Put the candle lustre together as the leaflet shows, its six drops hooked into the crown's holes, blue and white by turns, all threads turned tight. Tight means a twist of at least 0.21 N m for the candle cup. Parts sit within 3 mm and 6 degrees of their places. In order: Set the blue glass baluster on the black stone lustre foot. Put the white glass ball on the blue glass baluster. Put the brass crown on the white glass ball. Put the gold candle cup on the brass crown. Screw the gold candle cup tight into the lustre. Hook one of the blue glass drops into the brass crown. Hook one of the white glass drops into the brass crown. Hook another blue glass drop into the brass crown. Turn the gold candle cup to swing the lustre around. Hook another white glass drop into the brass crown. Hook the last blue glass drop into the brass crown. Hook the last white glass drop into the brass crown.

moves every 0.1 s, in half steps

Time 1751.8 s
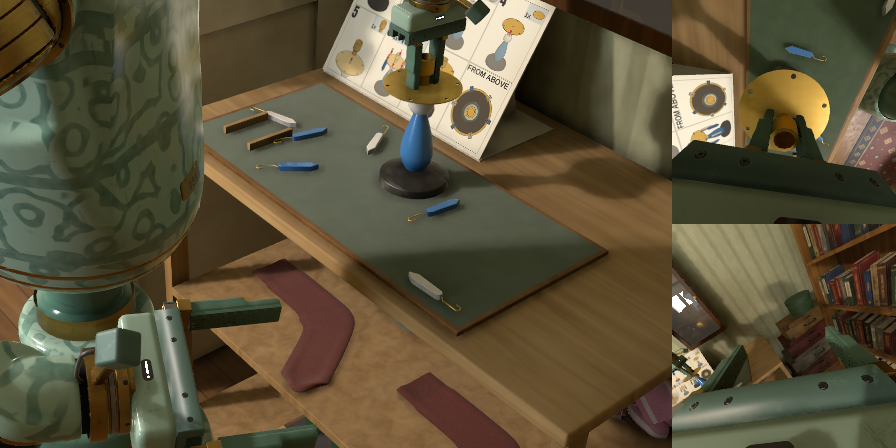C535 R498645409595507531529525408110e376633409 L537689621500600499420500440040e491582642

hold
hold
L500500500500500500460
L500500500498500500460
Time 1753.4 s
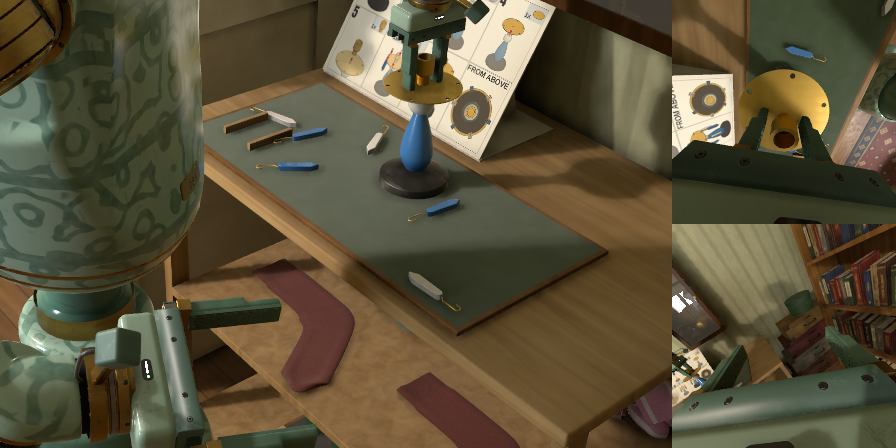C535 R498645409595507531529525408110e376633409 L537689621500600499420500440044e491582642

L500500500500500500460
L500500500500500500460
L500500500500500500471
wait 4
L500502500
hold
hold
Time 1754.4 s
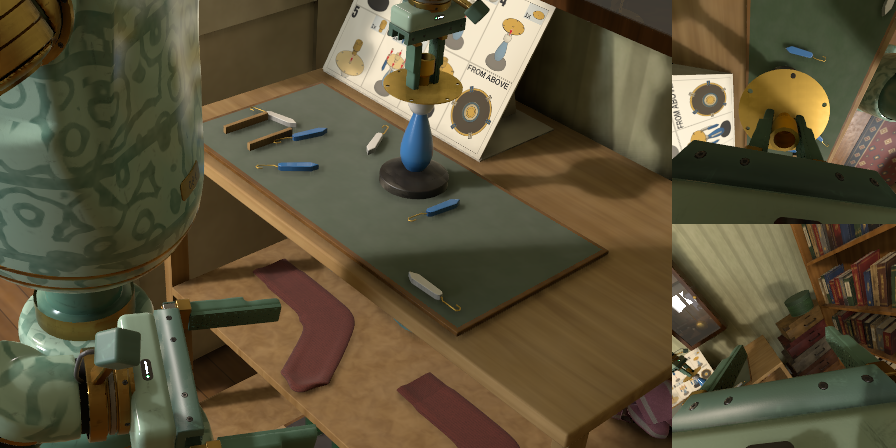C535 R498645409595507531529525408110e376633409 L537689621500600499420500440029e491582642

L500502500500500500515
hold
L498500500
hold
hold
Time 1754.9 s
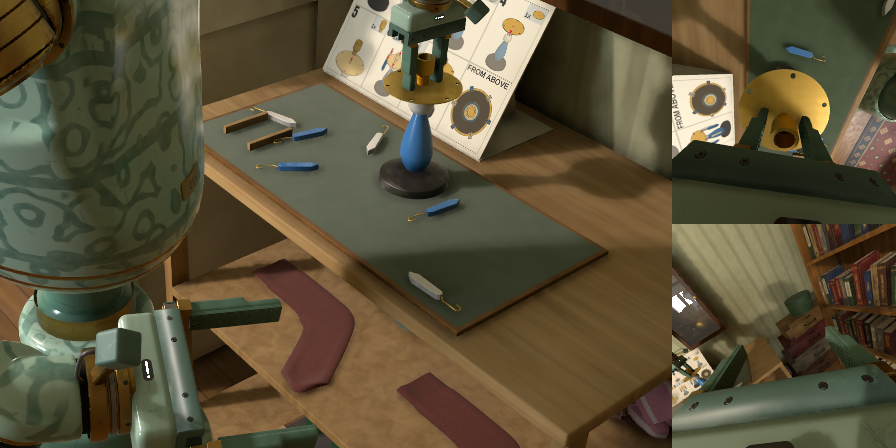C535 R498645409595507531529525408110e376633409 L537689621500600499420500440044e491582642

L500500500
L500500500500500500460
L500500500500500500460
L500500500500500500465
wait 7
L500502500
hold
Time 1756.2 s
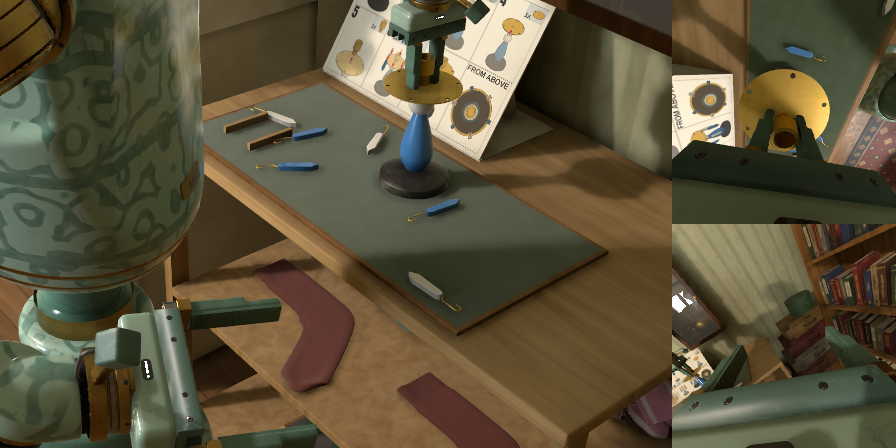C535 R498645409595507531529525408110e376633409 L537689621500600499420500440029e491582642

hold
hold
L500500500500500500515
hold
hold
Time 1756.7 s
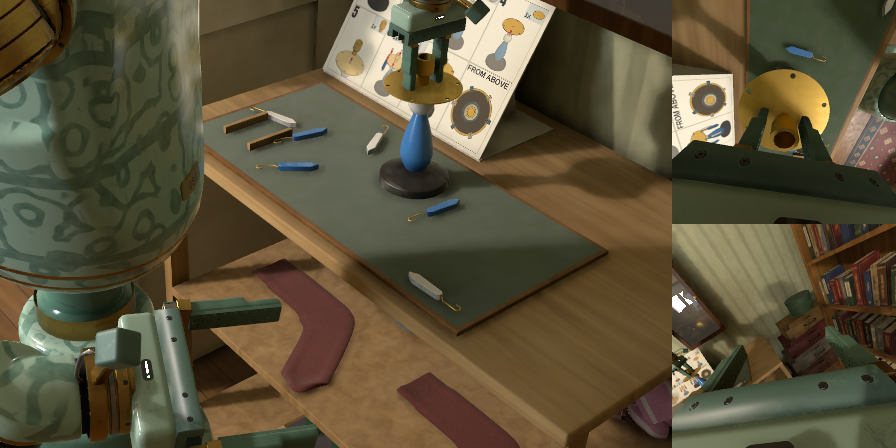C535 R498645409595507531529525408110e376633409 L537689621500600499420500440044e491582642

hold
L500500500500500500460
L500500500500500500460
L500500500500500500471
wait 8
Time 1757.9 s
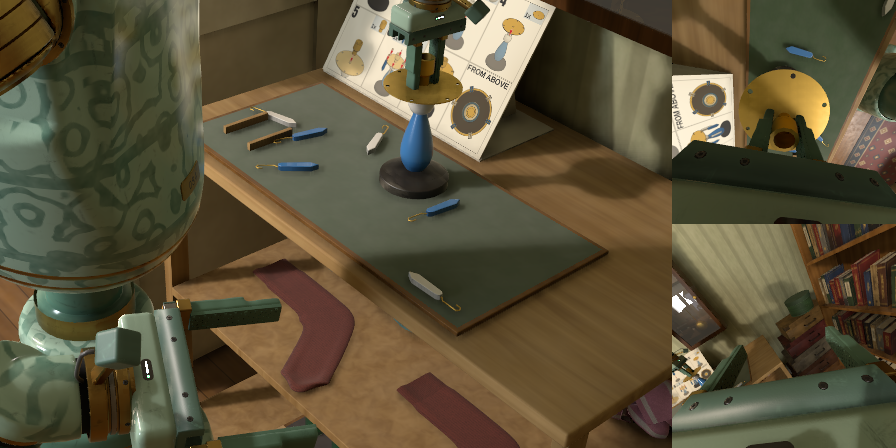C535 R498645409595507531529525408110e376633409 L537689621500600499420500440029e491582642

L500502500500500500515
L500500500
hold
hold
L498500500500500500460
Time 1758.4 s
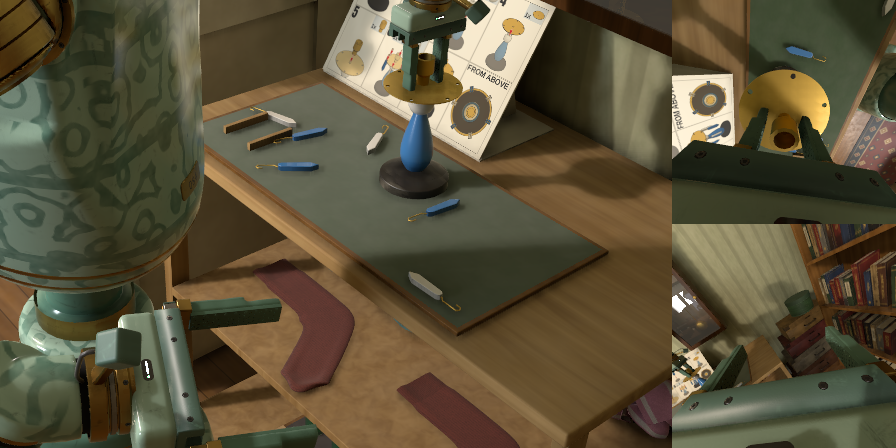C535 R498645409595507531529525408110e376633409 L537689621500600499420500440044e491582642

L498500500500500500460
L500500500500500500461
hold
hold
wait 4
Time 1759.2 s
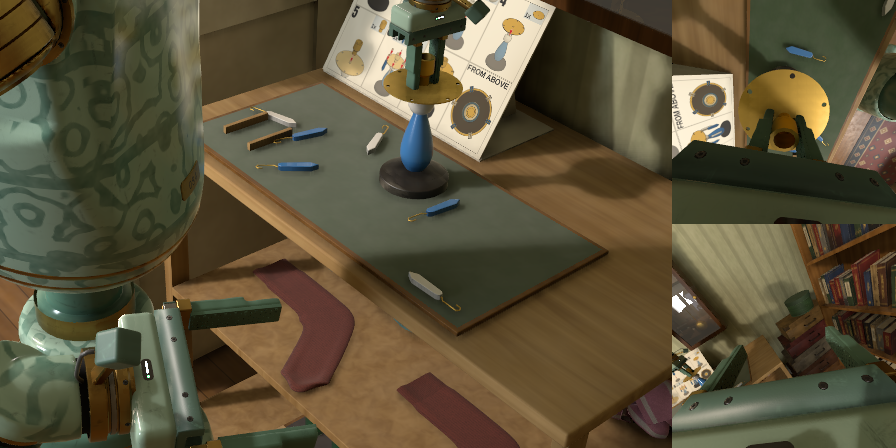C535 R498645409595507531529525408110e376633409 L537689621500600499420500440029e491582642

L500500500500500500515
hold
hold
hold
L498500500500500500460
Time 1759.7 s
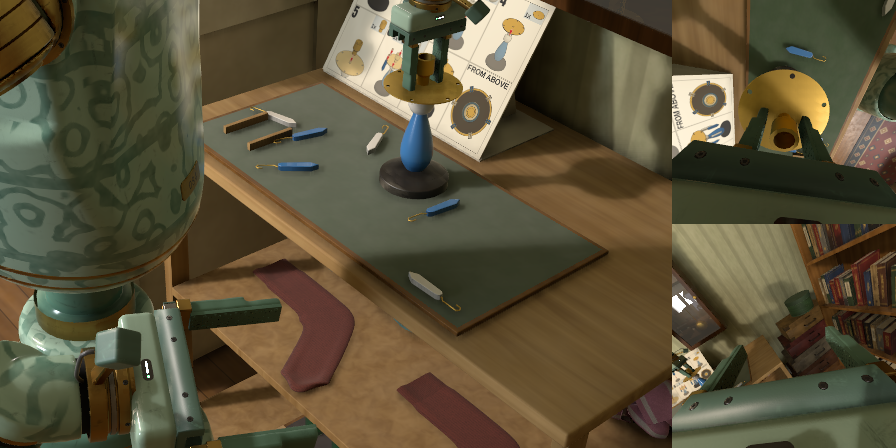C535 R498645409595507531529525408110e376633409 L537689621500600499420500440044e492582642

L498500500500500500460
L500500500500500500460
L500500500500500500490
L500500500500500498490
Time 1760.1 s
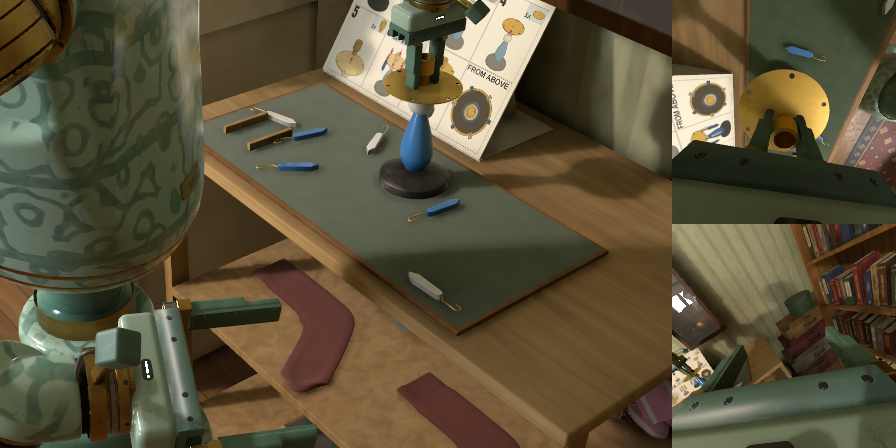C535 R498645409595507531529525408110e376633409 L537689621500600499420500440029e491582642

L500500500500500500490
hold
hold
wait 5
L500500500500500500515
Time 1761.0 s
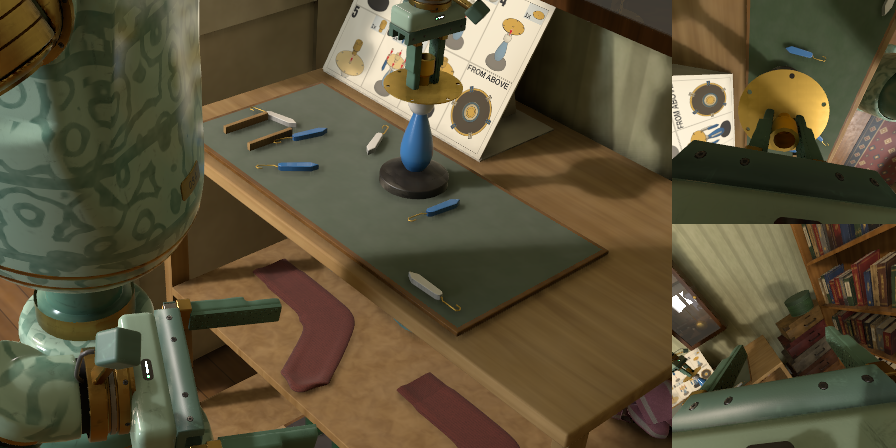C535 R498645409595507531529525408110e376633409 L537689621500600499420500440029e491582642

hold
hold
hold
L498500500500500500460
L498500500500500500460
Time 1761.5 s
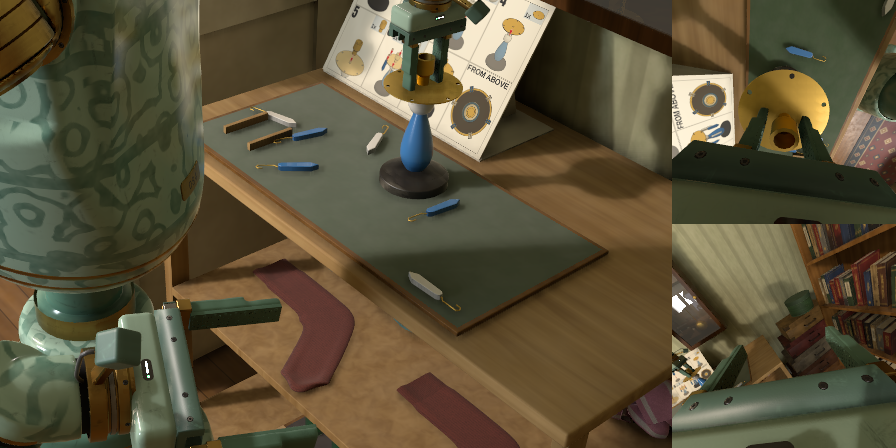C535 R498645409595507531529525408110e376633409 L537689621500600499420500440033e491582642

L500500500500500500467
hold
hold
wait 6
L500502500500500500515
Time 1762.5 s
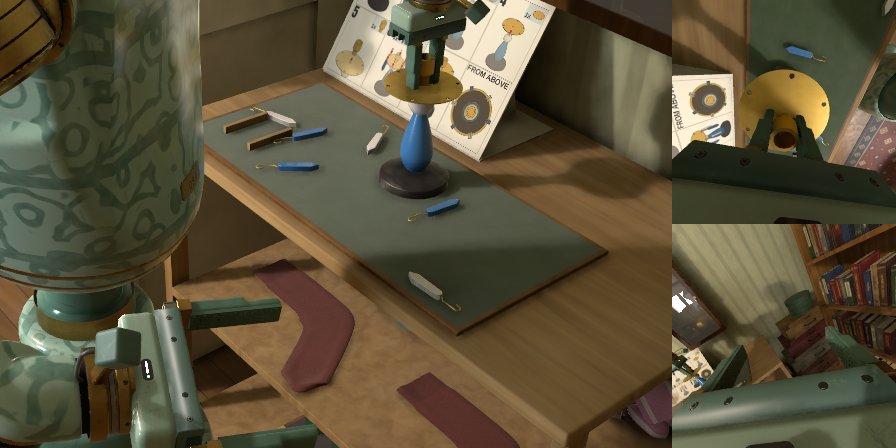C535 R498645409595507531529525408110e376633409 L537689621500600499420500440029e491582642

L500500500
hold
hold
L498500502500500500460
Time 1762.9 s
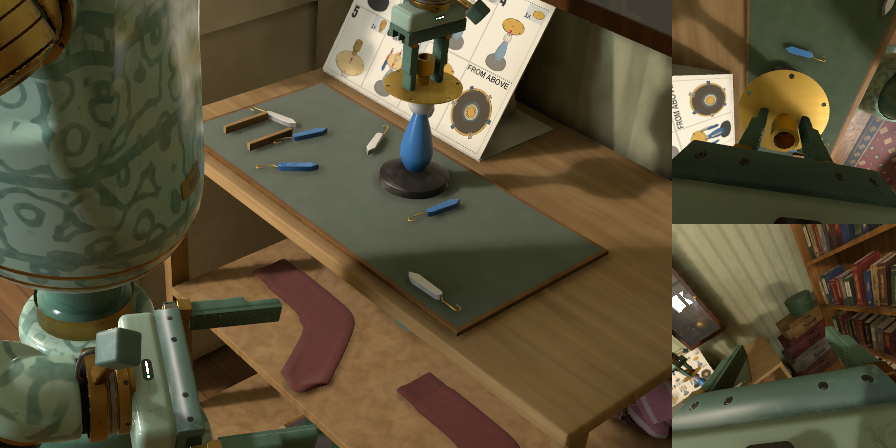C535 R498645409595507531529525408110e376633409 L537689621500600499420500440043e492582642

L498500500500500500460
L500500500500500500471
hold
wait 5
L500500500500500500515
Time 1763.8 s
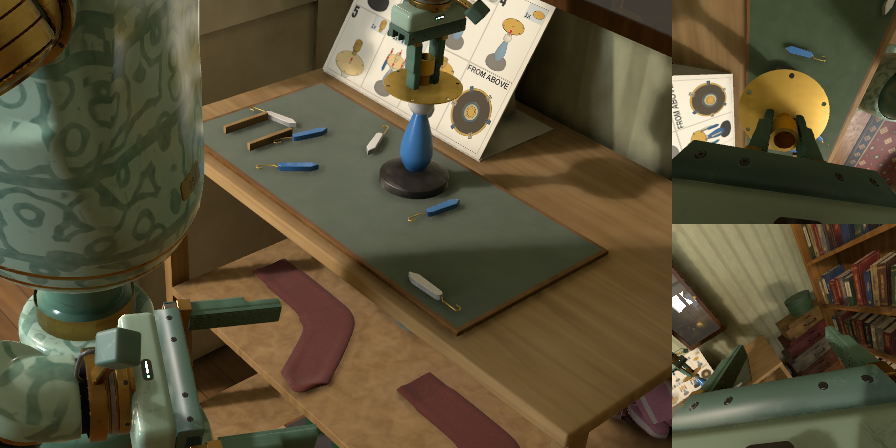C535 R498645409595507531529525408110e376633409 L537689621500600499420500440029e491582642

hold
hold
hold
L498500500500500500460
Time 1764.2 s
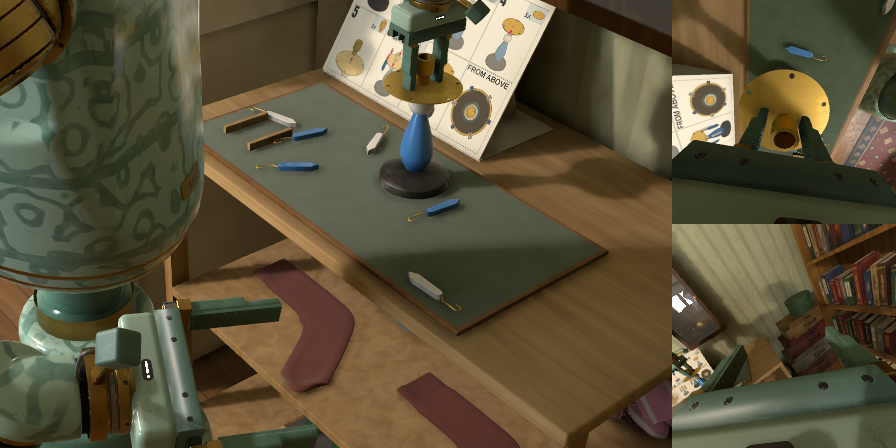C535 R498645409595507531529525408110e376633409 L537689621500600499420500440043e492582642

L498500500500500500460
L500500500500500500471
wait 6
L500500500500500500515
hold
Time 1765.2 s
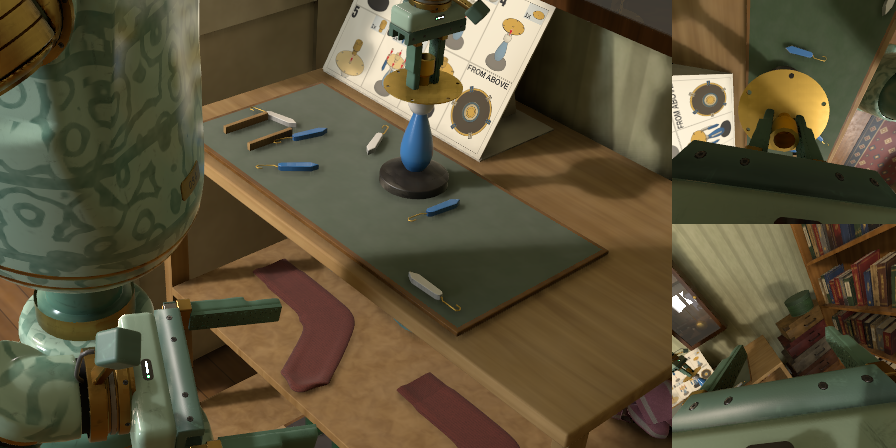C535 R498645409595507531529525408110e376633409 L537689621500600499420500440029e492581642

hold
hold
L500500500500500500460
L500500500500500500460
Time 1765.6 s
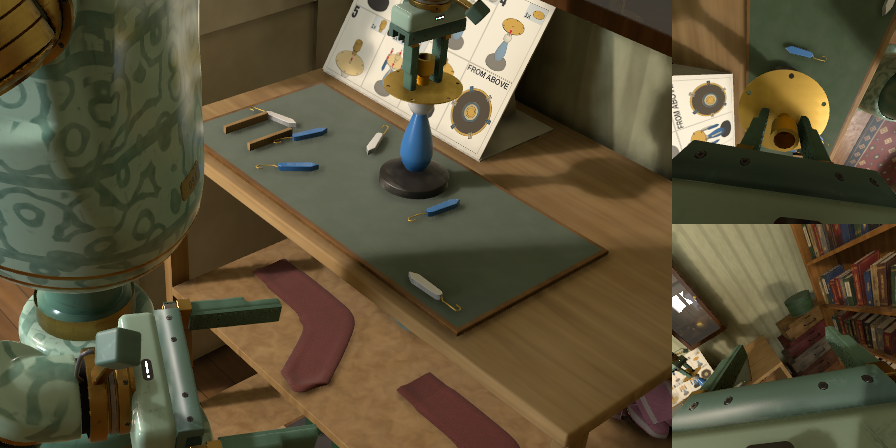C535 R498645409595507531529525408110e376633409 L537689621500600499420500440029e492581642

L498500500500500500471
hold
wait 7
L500500500500500500515
hold
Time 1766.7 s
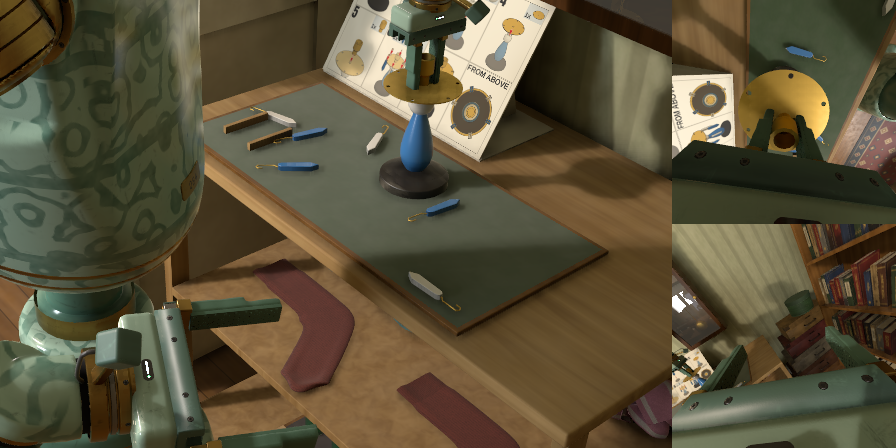C535 R498645409595507531529525408110e376633409 L537689621500600499420500440031e492581642

hold
hold
L500500502498500500460
L500500502500500500460
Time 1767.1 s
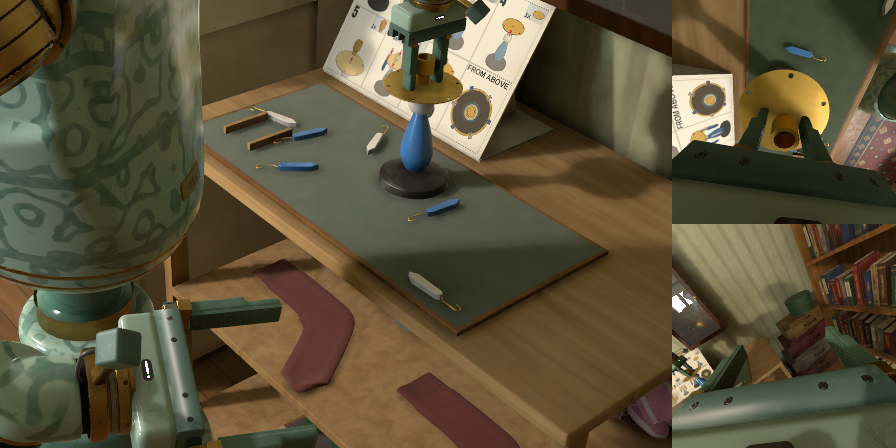C535 R498645409595507531529525408110e376633409 L537689621500600499420499440031e491582642

L500500500500500498460
L500500500500500498490
L500500500500500500490
L500500500500500500490
hold
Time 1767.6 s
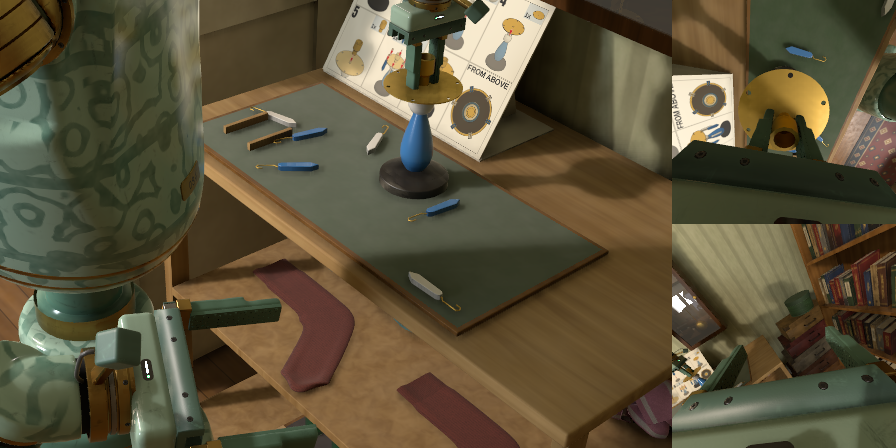C535 R498645409595507531529525408110e376633409 L537689621500600499420500440029e491582642

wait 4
L500502500
hold
hold
L500502500500500500515
L500500500
hold
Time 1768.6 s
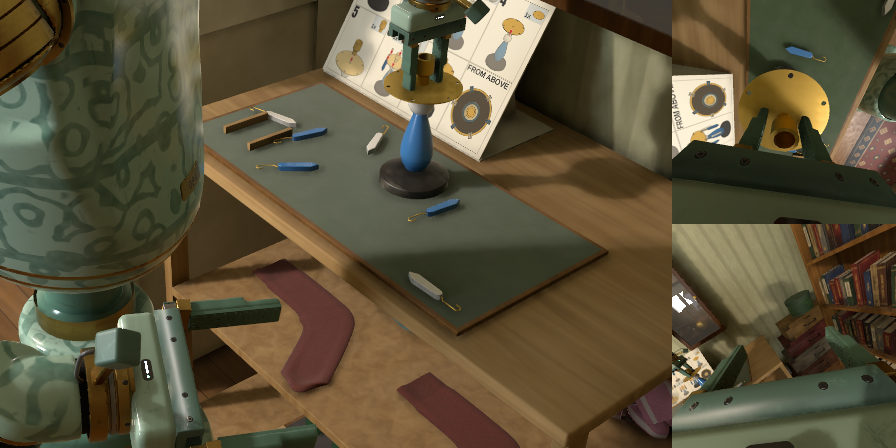C535 R498645409595507531529525408110e376633409 L537689621500600499420500440044e491582642

hold
L498500500500500500460
L500500500500500500460
L500500500500500500470
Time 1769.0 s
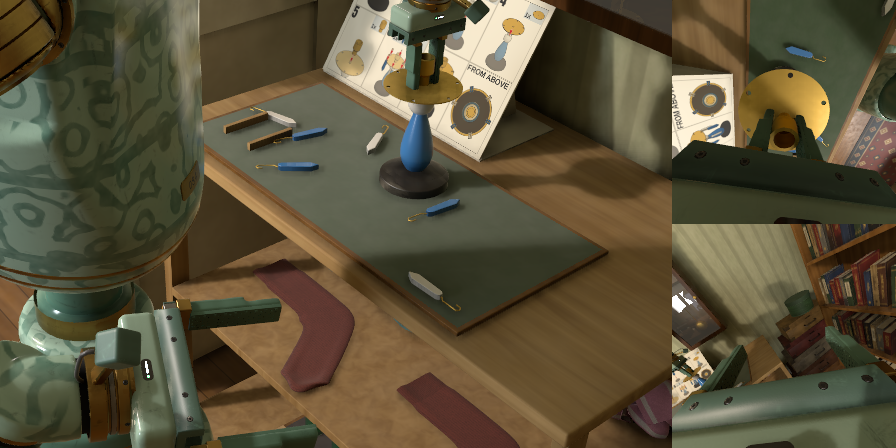C535 R498645409595507531529525408110e376633409 L537689621500600499420500440029e491582642

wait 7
L500502500
hold
hold
L500502500500500500515
hold
L500500500
hold
hold
hold
hold
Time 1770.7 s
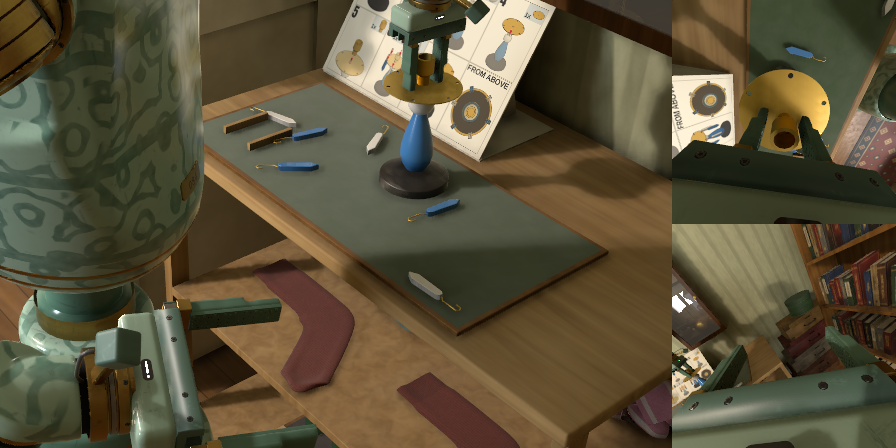C535 R498645409595507531529525408110e376633409 L537689621500600499420500440044e491582642

hold
L498500500500500500460
L498500500500500500460
L500500500500500500470
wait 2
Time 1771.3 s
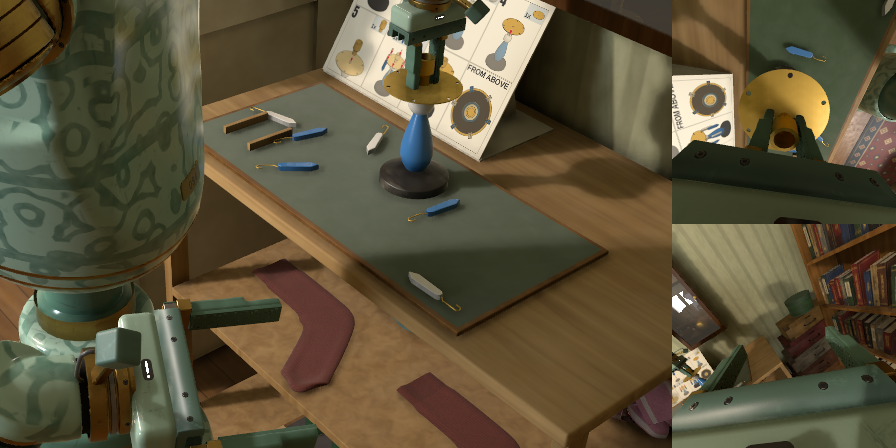C535 R498645409595507531529525408110e376633409 L537689621500600499420500440029e491582642

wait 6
L500500500500500500515
hold
hold
hold
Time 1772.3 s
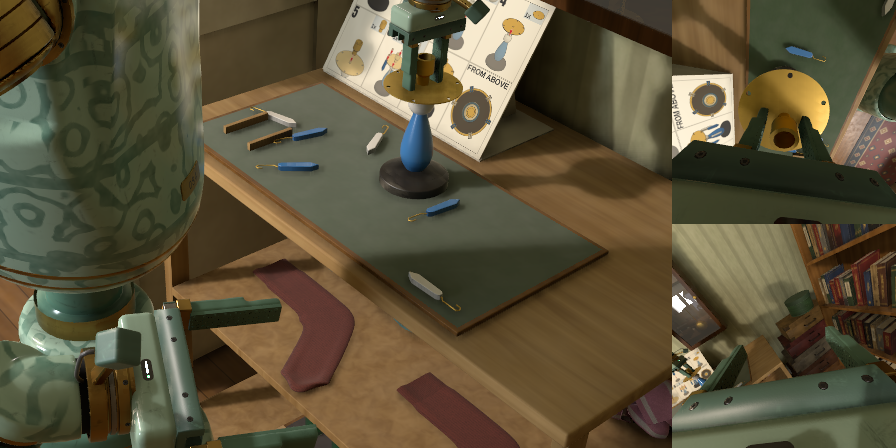C535 R498645409595507531529525408110e376633409 L537689621500600499420500440044e491582642

L500500500500500500460
L500500500500500500460
L500500500500500500468
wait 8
L500502500500500500515
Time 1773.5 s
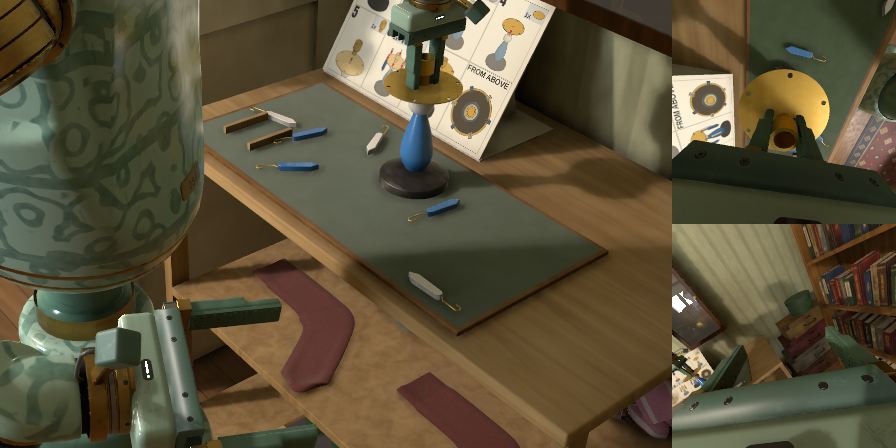C535 R498645409595507531529525408110e376633409 L537689621500600499420500440029e491581642

L500500500
hold
hold
L498500500500500500460
